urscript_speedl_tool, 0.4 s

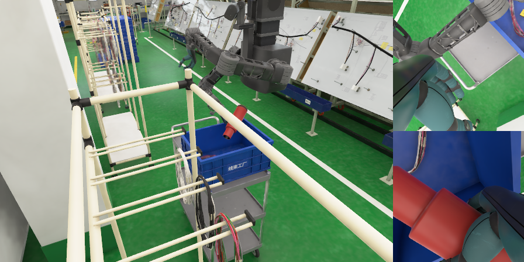R 228 832 1505, 85 29 -43, -3 85 52, 54, tips 16 11 124, 21 81 125, 4 80 125, -12 82 121. L -109 469 1623, -74 67 2, -62 -67 -40, 36, tips 15 -21 125, 21 -72 126, 4 -72 125, -13 -73 122. Base. Camera 1972, -3 50 86, 100 5 0

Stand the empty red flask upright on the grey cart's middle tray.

speedl(in_tool([0.070, -0.039, -0.066, -0.01, 0.23, -1.09]), a=5) # right
rq_move(150) # right
set_thumb([0.000, 0.000, 0.000]) # right
set_index([0.000, 0.000, 0.000]) # right
set_middle([0.000, 0.000, 0.000]) # right
set_ring([0.000, 0.000, 0.000]) # right
speedl(in_tool([0.000, 0.000, 0.000, 0.00, 0.00, 0.00]), a=5) # left
rq_move(157) # left
set_thumb([0.000, 0.000, 0.000]) # left
set_index([0.000, 0.000, 0.000]) # left
set_middle([0.000, 0.000, 0.000]) # left
set_ring([0.000, 0.000, 0.000]) # left
set_base([0.000, 0.000, 0.000])
